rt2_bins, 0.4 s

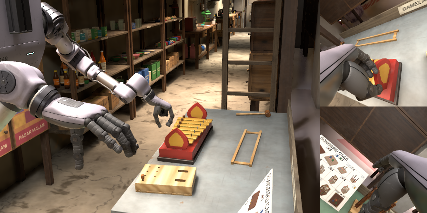R 522 -326 439, 36 1 -93, 92 14 35, 96, tips 15 -12 123, 26 105 124, 5 106 125, -16 106 122, -40 102 103. L 352 556 186, 2 1 -100, -77 -63 -2, 24, tips 15 -27 124, 22 -67 125, 5 -66 125, -11 -40 66, -27 -38 59. Base. Camera 834 -909 728, -31 91 -29, 95 31 -3

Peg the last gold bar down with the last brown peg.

0 128 128 128 128 128 128 0 128 128 128 128 128 128 128 128 128 128 128 128 128 128 128 126 55 124 129 130 80 190 128 128 128 128 128 128 128 128 128 128 128 128 128 128 128 128 128 128
